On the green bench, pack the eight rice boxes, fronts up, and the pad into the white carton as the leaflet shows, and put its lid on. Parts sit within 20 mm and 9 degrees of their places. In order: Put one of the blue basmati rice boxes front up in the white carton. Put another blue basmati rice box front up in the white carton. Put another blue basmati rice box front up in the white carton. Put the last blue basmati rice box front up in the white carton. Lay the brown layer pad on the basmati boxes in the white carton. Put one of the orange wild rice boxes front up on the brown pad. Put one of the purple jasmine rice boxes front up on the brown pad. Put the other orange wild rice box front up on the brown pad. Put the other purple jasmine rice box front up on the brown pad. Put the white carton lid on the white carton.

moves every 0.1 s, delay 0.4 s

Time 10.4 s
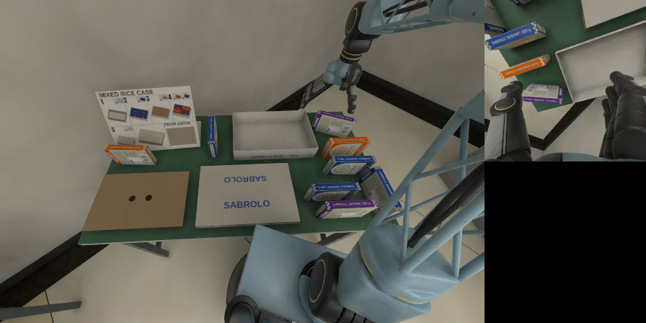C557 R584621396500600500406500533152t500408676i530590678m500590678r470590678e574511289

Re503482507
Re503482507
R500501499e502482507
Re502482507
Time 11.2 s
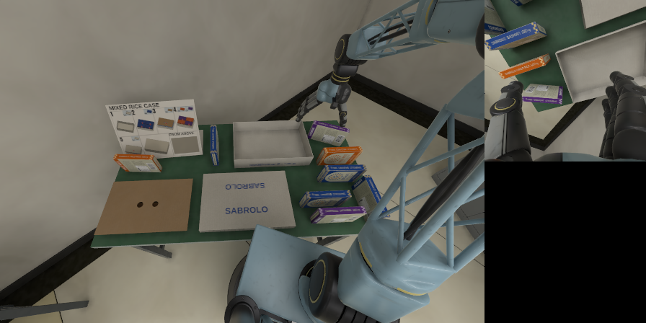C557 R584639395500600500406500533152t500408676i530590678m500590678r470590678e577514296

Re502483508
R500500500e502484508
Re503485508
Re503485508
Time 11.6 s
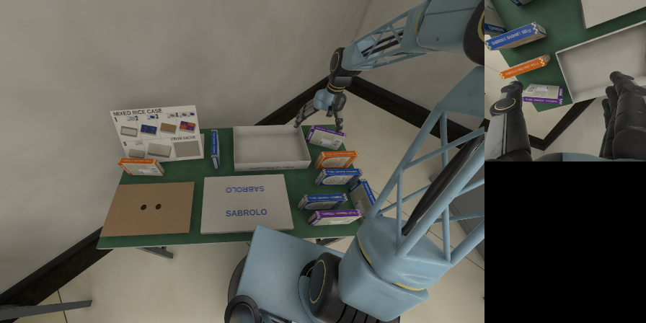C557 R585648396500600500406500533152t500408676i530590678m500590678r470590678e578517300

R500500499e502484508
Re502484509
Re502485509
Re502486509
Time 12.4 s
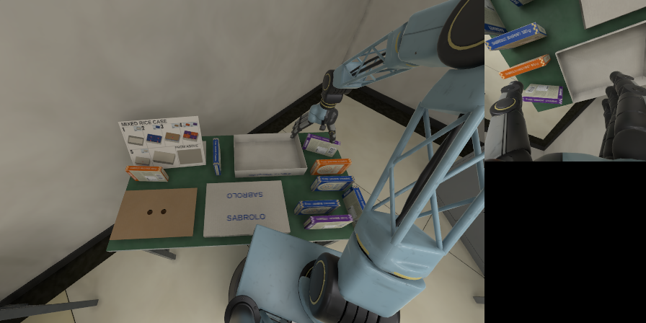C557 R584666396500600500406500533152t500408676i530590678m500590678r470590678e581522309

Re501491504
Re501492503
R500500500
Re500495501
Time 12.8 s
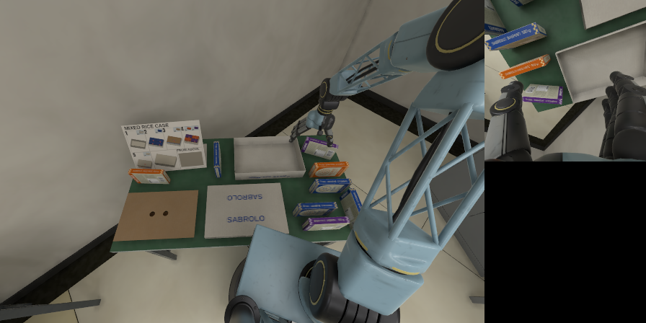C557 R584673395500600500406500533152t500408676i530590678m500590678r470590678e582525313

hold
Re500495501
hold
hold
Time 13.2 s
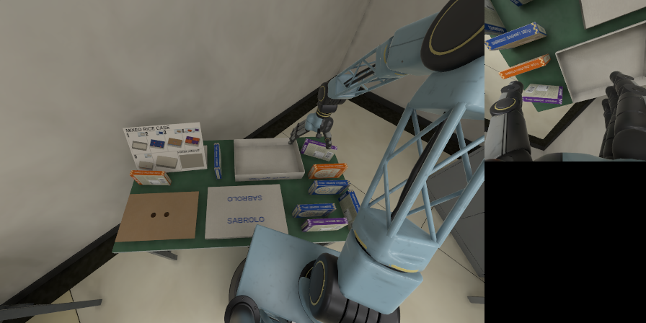C557 R584677396500600500406500533152t500408676i530590678m500590678r470590678e582526315

hold
hold
B498500502
B488500513
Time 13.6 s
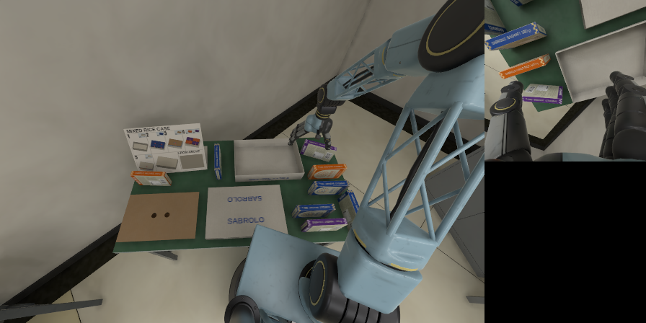C557 R584679396500600500406500533152t500408676i530590678m500590678r470590678e582527316

B473499530
R497499497 B462499542
R496498497 B461498542
B470499533
B485500516
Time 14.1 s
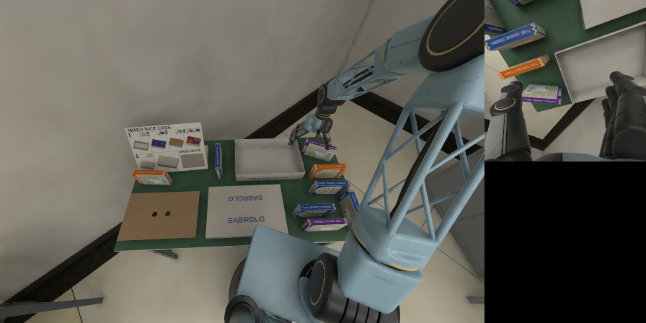C557 R584679395500600500406500533152t500408676i530590678m500590678r470590678e582527315

R504503502
hold
hold
hold
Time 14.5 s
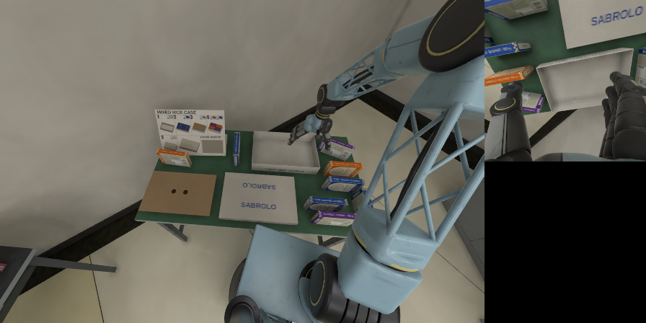C557 R584678396500600500406500533152t500408676i530590678m500590678r470590678e581527316

hold
hold
hold
hold
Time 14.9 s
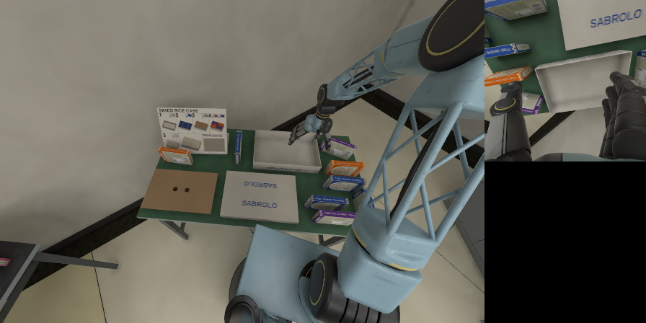C557 R584679395500600500406500533152t500408676i530590678m500590678r470590678e582527316

R510498493504494498500t500501500i500499500m500499500r500499500
R521497487508488495500t500505500i500495500m500495500r500495500
R528498480511483493500t500508500i500492500m500492500r500492500
R530501478512481491500t500510500i500490500m500490500r500490500
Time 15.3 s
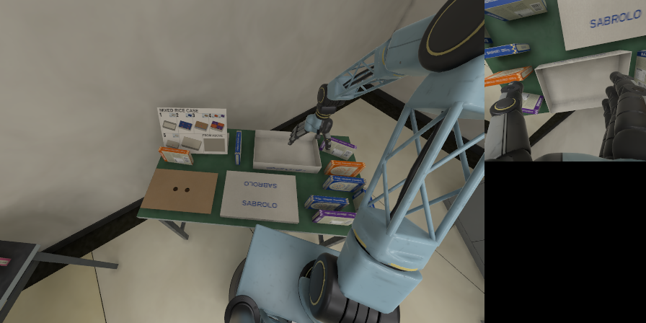C557 R584678396500600500406500533152t500408676i530590678m500590678r470590678e582527316

R532505478510479489500t500510499i500490499m500490499r500490499
R531507478508478487500t500509499i500490499m500490499r500490499
R525507482506482488500t500507500i500490500m500490500r500490500
R517507487503486490500t500506500i500489500m500489500r500489500
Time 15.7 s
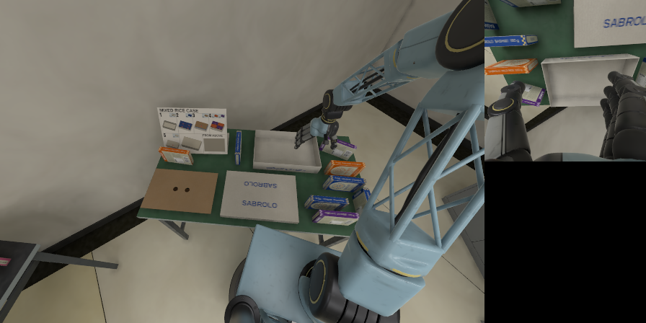C557 R590677392504600508402503522152t500411676i530587679m500587679r470587679e583522309

R514507491501488490500t500506500i500489500m500489500r500489500
R514507491500489491500t500507500i500488500m500488500r500488500
R512507492500490492500t500508499i500489500m500489500r500489500
R511507493499491492500t500509499i500489500m500489500r500489500
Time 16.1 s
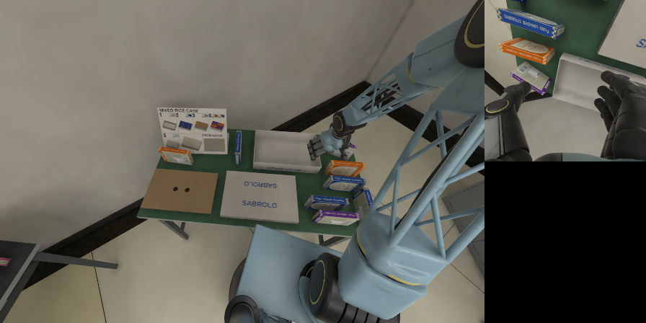C557 R605680383516595526402519490125t500423676i530572678m500572678r470572678e579518304

R509507494498492492500t500509499i500489500m500489500r500489500
R509507494498492492500t500510500i500488500m500488500r500488500
R510508493498491492500t500510500i500488500m500488500r500488500
R511509493496490490500t500511500i500488500m500488500r500488500
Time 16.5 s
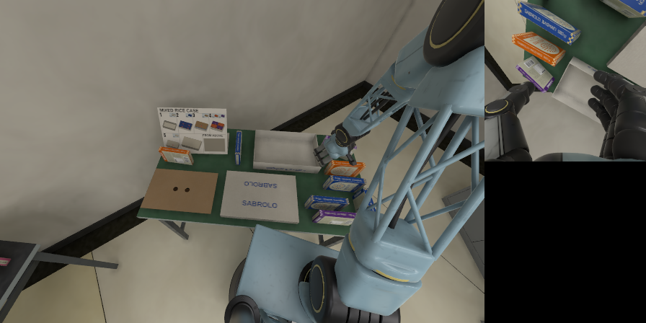C557 R610682379522593530408530475107t500429676i530560678m500560678r470560678e570519307

R512511493495488488500t500511500i500495500m500495500r500495500e455520523
R513512493493487487500t500511500i500495500m500495500r500495500e454524524
R516515491491485485500t500511500i500496500m500496500r500496500e450532528
R517517491488483484500t500511500e449539530
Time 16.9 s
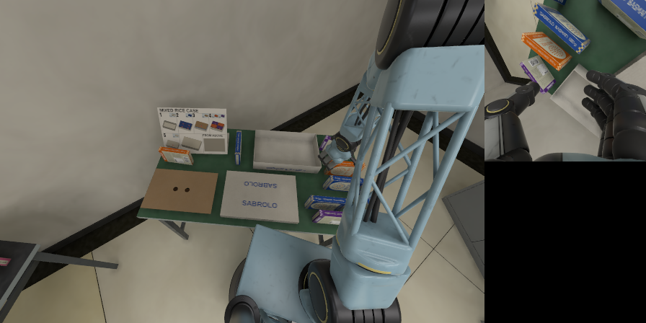C557 R615685376529591531417540461080t500441676i530545678m500545678r470545678e556522314

R516518492485483484500t500503500
R515519493483484484500
R515519492482485485500t500502500
R515519493480485487500t500505500
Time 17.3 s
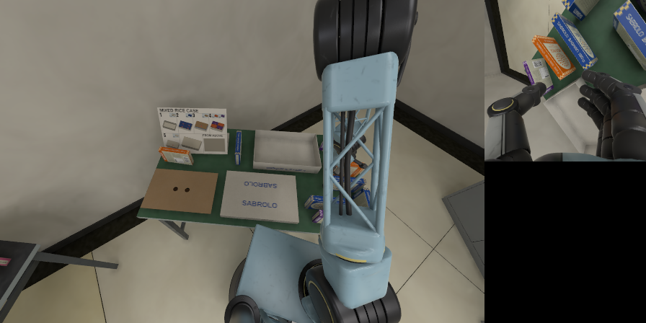C557 R620689373537588529431547444063t500452676i530538678m500538678r470538678e538533325

R515518494479487489500
R515517495479489490500i500498500m500498500r500498500
R513515497479491492500t500510498i500494499m500494499r500494499
R511514498481493495500t500501500i500501500m500501500r500501500
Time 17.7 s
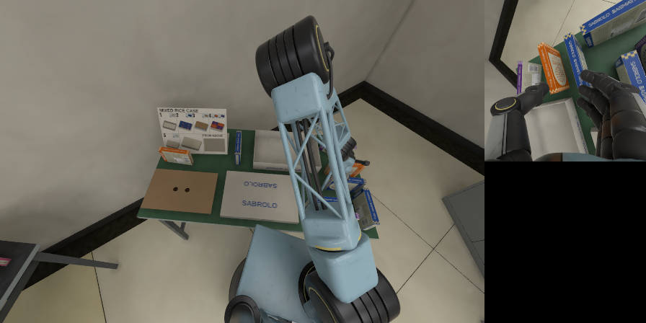C557 R627696370550584520459543420055t500457676i530535678m500535678r470535678e522550336

R511514499485495497500i500502500m500502500r500502500
R509514499489497498500t500497501
R504510499494498499500
hold
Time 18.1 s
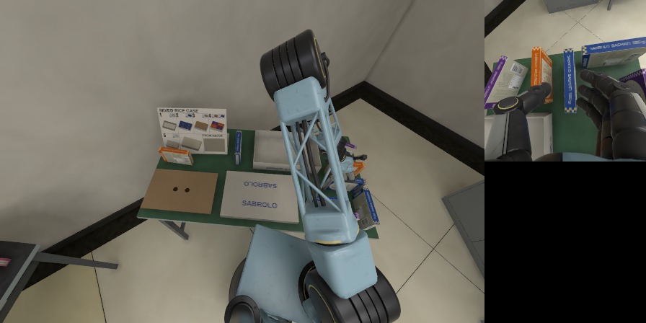C557 R633703367560580505481520404049t500462676i530534678m500534678r470534678e529555342

hold
hold
hold
hold
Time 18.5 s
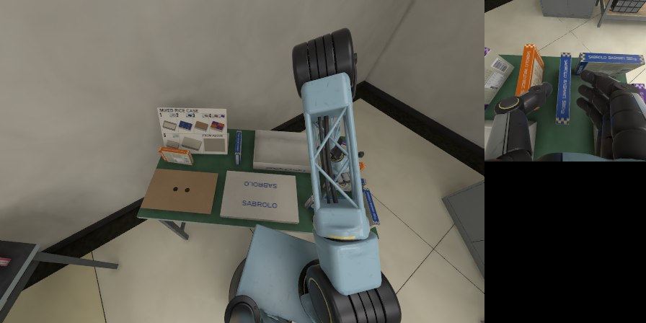C557 R638708366564577493488501401048t500463676i530535678m500535678r470535678e542556345

hold
R500502500
R500502500
hold
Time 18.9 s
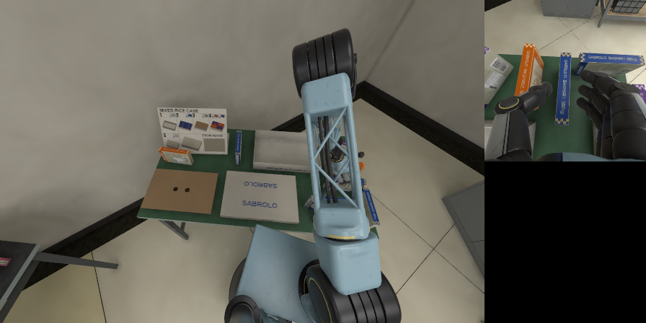C557 R638708366564577493489500401049t500463676i530535678m500535678r470535678e542556345

hold
R503513500t500503500i500498500m500498500r500498500e497511506
R506525500t500502499i500499500m500499500r500499500e495524514
R508531501t500508499i500497500m500497500r500497500e494531517
R509529500t500501500e494531516
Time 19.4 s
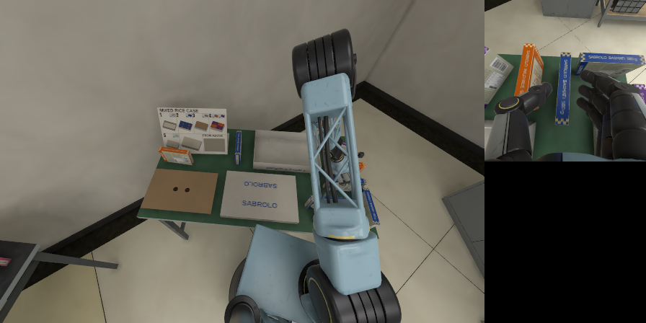C557 R638709366564577493489500401049t500463676i530535678m500535678r470535678e542556345

R509527498500500500500t500504500e495529514
R508524499t500498500
R506520499t500498500
R504515499
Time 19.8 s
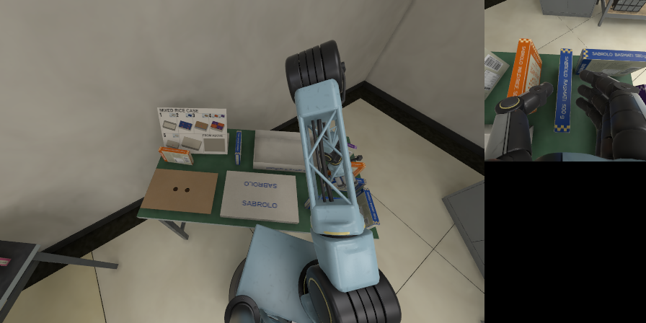C557 R640717366564577493489500401045t500466675i530534678m500534678r470534678e541565350

R502508499
R501503500
hold
hold
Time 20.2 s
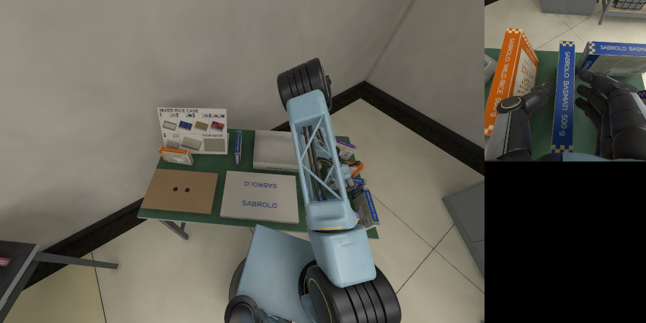C557 R643726366564577492488500401041t500467675i530532678m500532678r470532678e539577356

Rt500501500i500499500m500499500r500499500
Rt500504500i500495500m500495500r500495500
Rt500508500i500492500m500492500r500492500
Rt500511500i500490500m500490500r500490500
Rt500511500i500489500m500489500r500489500
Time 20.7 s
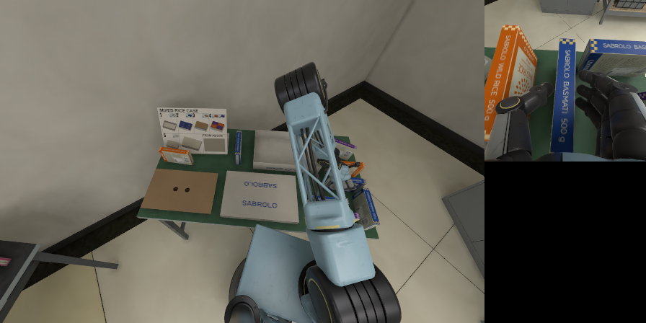C557 R644729366564577493489500401043t500466675i530532678m500532678r470532678e538579357

Rt500501500i500501500m500501500r500501500
Rt500507497i500497499m500498499r500498499
Rt500516493i500493497m500494497r500494497
Rt500520491i500489496m500490496r500490496
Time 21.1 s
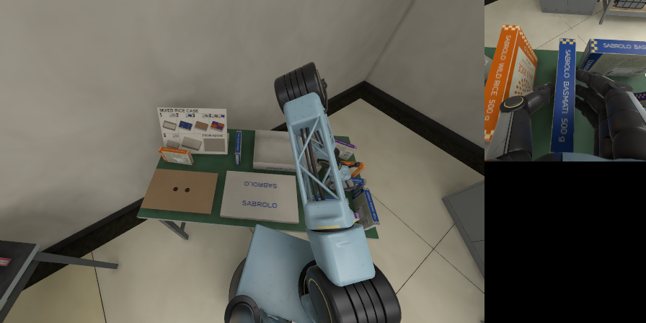C557 R644729366564577493489500401030t500472676i530525678m500525678r470525678e538579357

Rt500519492
R498500500t500520493i500487496m500488497r500489497
R491494504
R482488508499500500500
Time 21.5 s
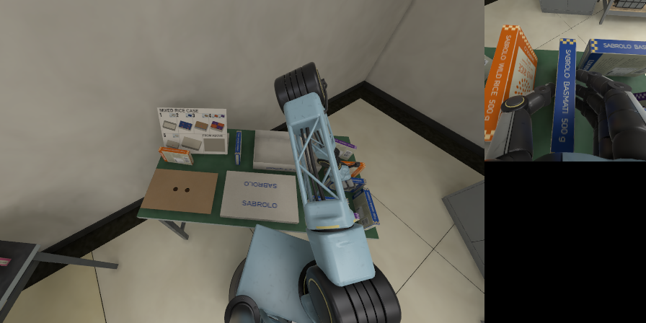C557 R644729366564577493489500401027t500474675i530524678m500524678r470523678e538579357

R471483512498500500500
R462480516497500500500
R454477521496500500500
R448476523495500500500e502468482
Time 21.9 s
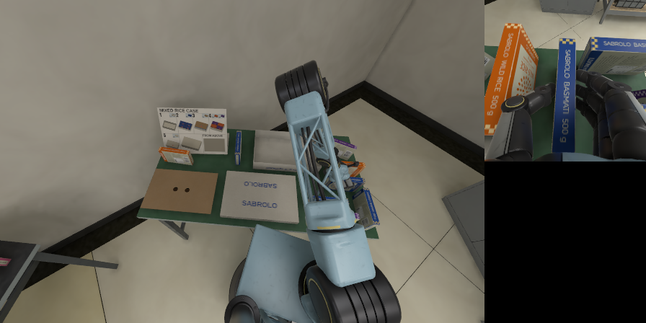C557 R642728366564577493489500401026t500474675i530524678m500523678r470523678e538578356

R446476524495500501500e498474484
R444476525494500501500
R445475525491500501500
R446477527488500501500
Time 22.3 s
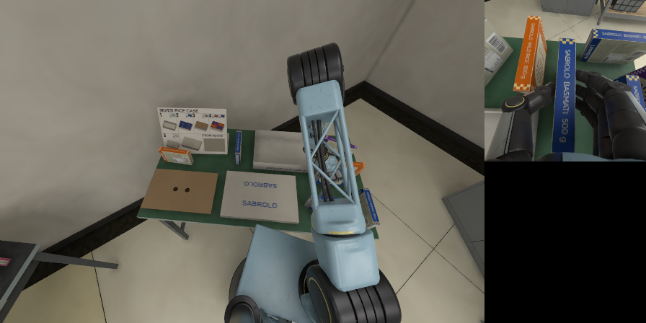C557 R627720373564576490489496401026t500474675i530524678m500523678r470523678e541564350

R447482531487499501500
R446489534486499502500
R444494535488500502500e489524513
R445498534491500501500e483528513
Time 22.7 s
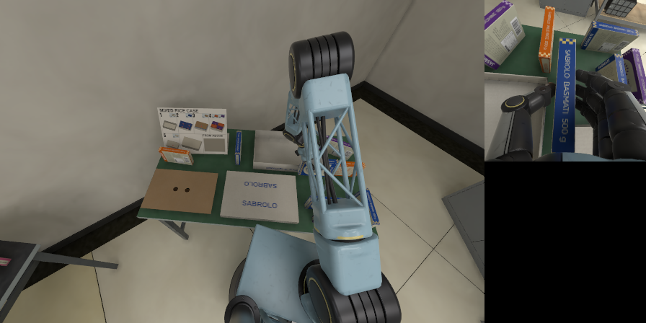C557 R601708385563575481490484402026t500474675i530523678m500523678r470523678e540556345

R445499534494500500500e481529512
R446500533495500500500e481530511
R451500530496500501500e482529510
R456502526497500501500
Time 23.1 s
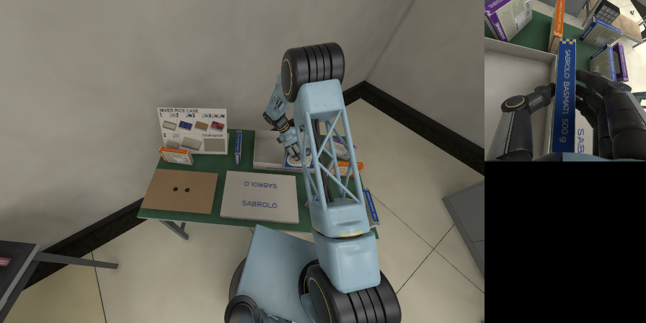C557 R578703399562572469491467406026t500474675i530523678m500523678r470523678e538561348

R464503522497500500500
R472505517498500500500
R485504510
hold
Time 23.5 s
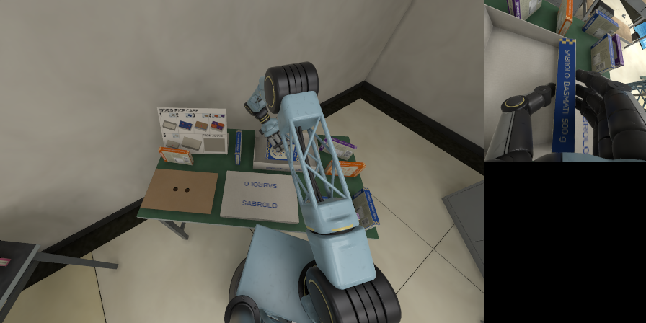C557 R558702410561570464491460409026t500474675i530523678m500523678r470523678e530575353

hold
R501500499
R499502500
R498511499
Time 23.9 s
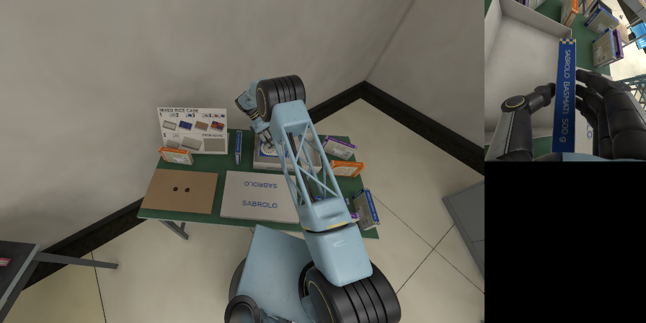C557 R546704418561569462491458410026t500474675i530523678m500523678r470523678e525585356

R497522497
R497531495499500500500
R496533495
R496531494
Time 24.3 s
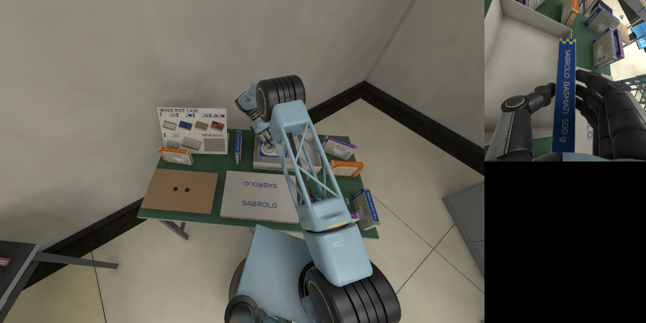C557 R546704418561569462491458410026t500474675i530523678m500523678r470523678e525585356

R496527494
R497522496
R499517498
R500512499
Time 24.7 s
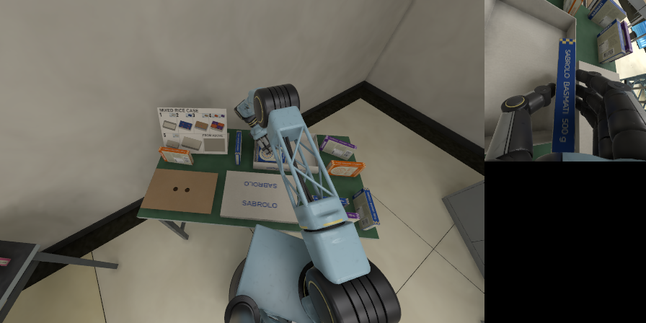C557 R544716416561569461491457410026t500474675i530523678m500523678r470523678e524593358

R500507499
hold
R500501500
hold
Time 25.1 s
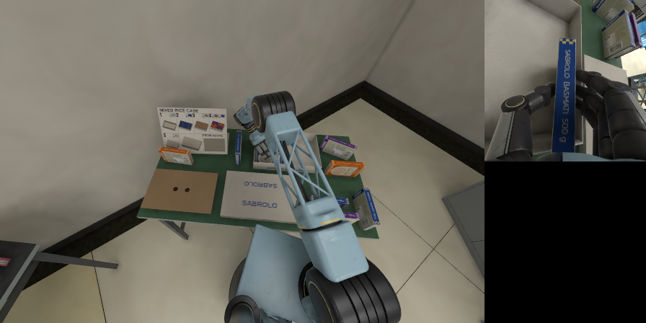C557 R543726415561569461491457410026t500474675i530523678m500523678r470523678e523600360

hold
R500501499t500515495i500491497m500491497r500492497
R500501499500501501500t500505498i500497499m500497499r500497499
R501500501501504509500t500499500i500501500m500501500r500501500
R502500504502508517500
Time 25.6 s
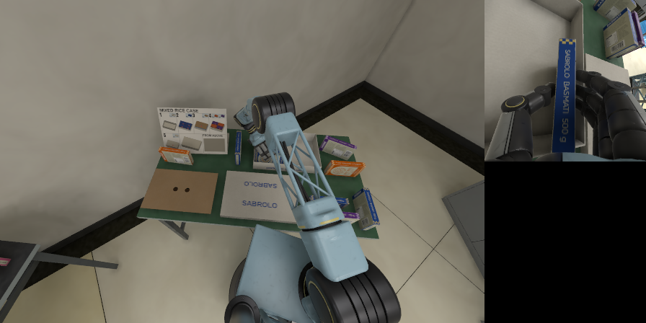C557 R543728415561569461491457410026t500474675i530523678m500523678r470523678e523602360

R504500505502510521500i500501500m500501500r500501500e543478504
R504501506502510522500t500500499i500501500m500501500
R503501507502510522500t500498500i500503500m500503500r500503500
R504501507502511522500t500493500i500507500m500508500r500508500
R504502507502511523500t500489500i500510500m500510500r500511500
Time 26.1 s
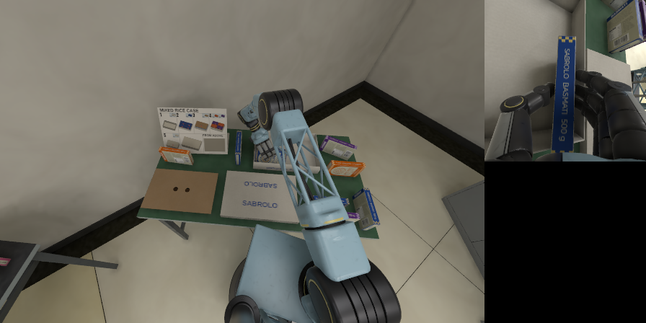C557 R543728416550577459491458410029t500472676i530524678m500524678r470524678e530598361

R504504507502510521500t500484500i500512500m500512500r500512500
R504509509501506514500t500482499i500512500m500512500r500511500
R502515511t500481499i500512500m500512500r500511500
R500520510t500483499i500511500m500510500r500510500
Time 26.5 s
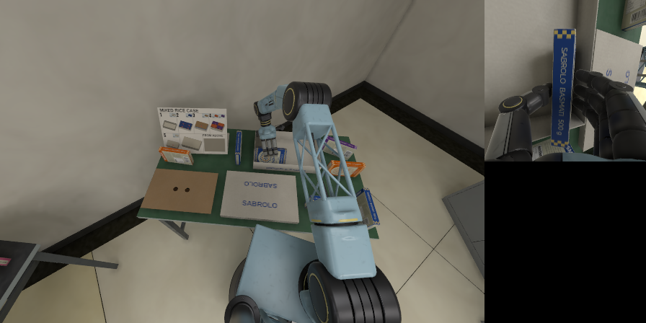C557 R544728418523587457492458410033t500470676i530526678m500526678r470526678e550593363

R500521508t500488499
R501517508i500504500
R501513510t500499500
R501508510t500504500
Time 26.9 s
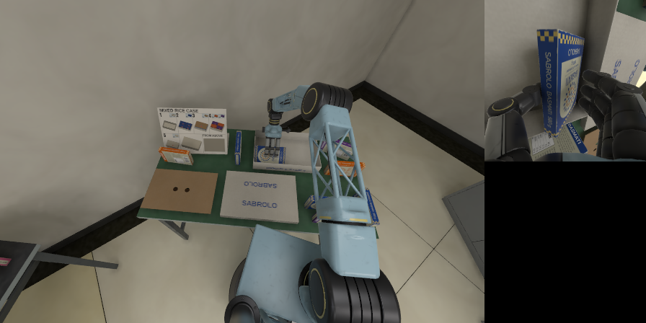C557 R544731422497591458492458410064t500452676i530540678m500540678r470540678e563597364

R501505507t500507501
R501503508t500508501
R501502509t500509501
R500497508
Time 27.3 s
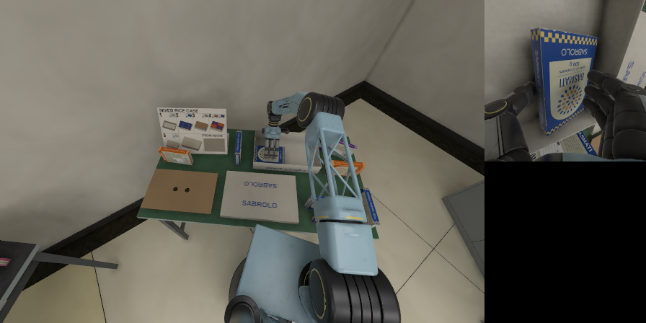C557 R545739426496590457492457410088t500436674i530548678m500548678r470548678e563607365

R500493505t500505501
Rt500503500
hold
R501501500
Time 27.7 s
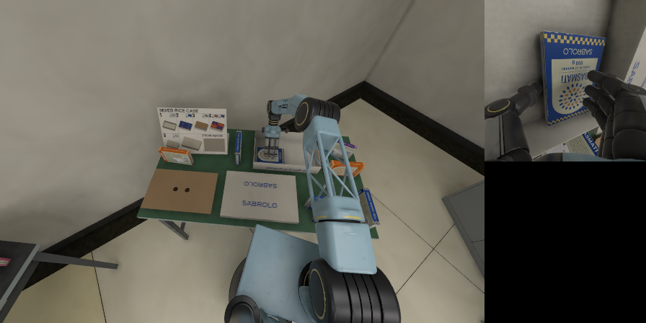C557 R545740430496591458492457410080t500444675i530548678m500548678r470548678e562612366

hold
hold
hold
R500497500505506498500t500503500i500496500m500496500r500496500
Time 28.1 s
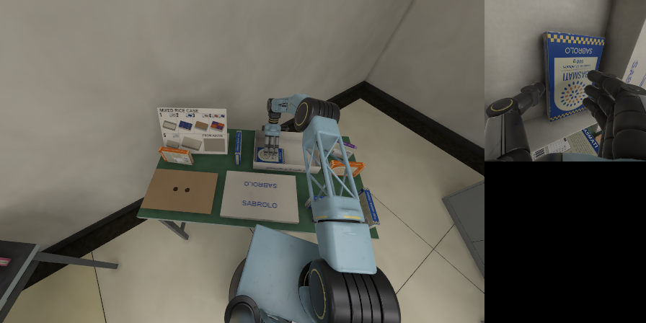C557 R545738431496591458492458410075t500449676i530548678m500548678r470548678e562612366

R501493499511511495500t500507500i500493500m500493500r500493500
R502489497515515494500t500510500i500490500m500490500r500490500e497443490
R502491495516518494500t500507500i500495500m500500499r500495500
R503492495518520495500t500506499i500497499m500497499r500497499
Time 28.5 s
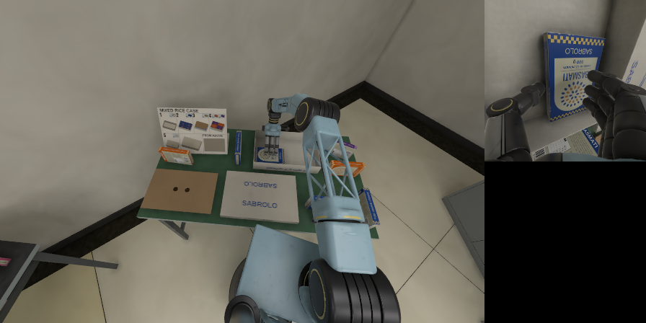C557 R546738431496591458492458410075t500449676i530548678m500548678r470548678e562611366

R504492494519521496500t500501500i500499500m500498500r500499500
R504492493519521497500t500503500i500496500m500495500r500495500
R504493493519521498500t500504500i500496500m500496500
R505494493519521500500i500498500m500498500r500498500
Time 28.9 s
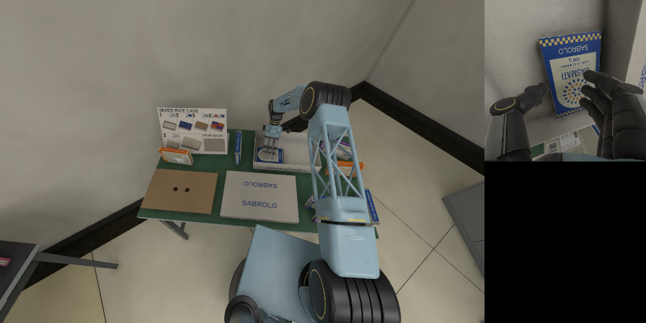C557 R546735431497596474474474407061t500456676i530541678m500541678r470541678e561591362

R505493492519521502500t500513498i500494499m500494499r500495499
R507493491519520503500t500501500i500499500m500498500r500499500
R506493491519520504500t500505500i500496500m500497500r500496500
R508494489519520505500t500496501i500501500m500501500r500501500
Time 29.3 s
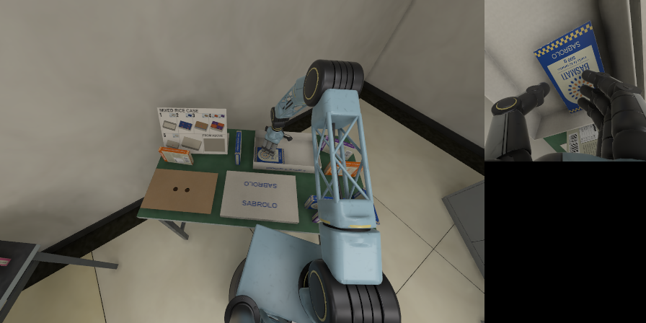C557 R548731429499600505441503419054t500460676i530537678m500538678r470536678e556572355

R509493487519520506500m500501501
R512493485518520508500i500502500r500502500e511490494
R513492483518519510500e526492497
R517492480516520512500
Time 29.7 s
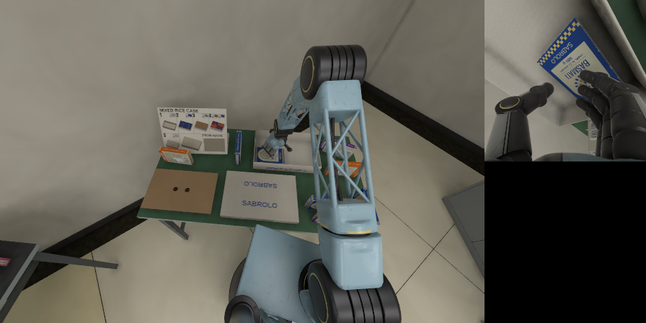C557 R550728426501595533419520444045t500466675i530534678m500534678r470534678e550562350

R518491476514520514500
R520491472512520516500
R523491469509520517500
R526490465505520518500
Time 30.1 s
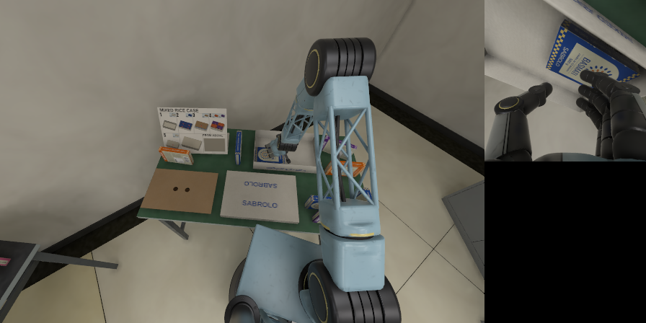C557 R555724420504583556405520477049t500464676i530535678m500535678r470534678e553558347

R527490463501520519500e555487479
R528490461497520519500e554483473
R529491460494520519500
R527491461492520518500
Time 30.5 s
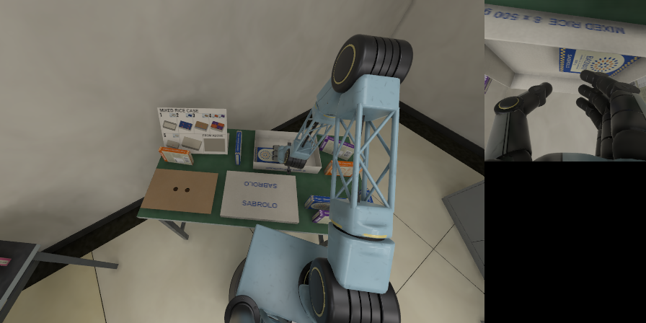C557 R564720409506573568400500509049t500463676i530535678m500535679r470535678e570556346

R527492461490520517500
R528493461488521516500
R528493460487521515500
R527493461486521514500
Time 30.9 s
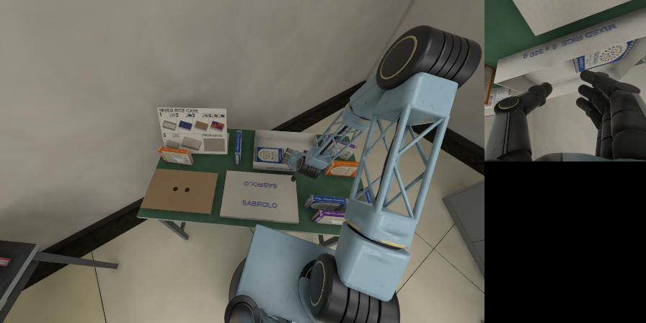C557 R575714392507576565412474539049t500463676i530535678m500535679r470535678e591550336

R526494461486521513500
R526494462485522512500
R527494462484522510500
R526495463483522508500
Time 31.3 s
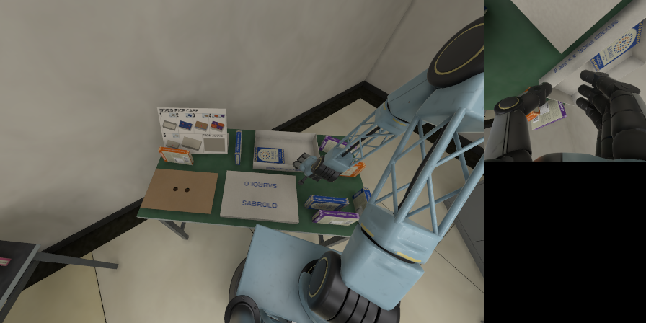C557 R587711374506586551436464568049t500463676i530535678m500535679r470535678e603540322

R525496464483521507500
R522496468485520505500
R520497471486518504500
R517500476487515502500
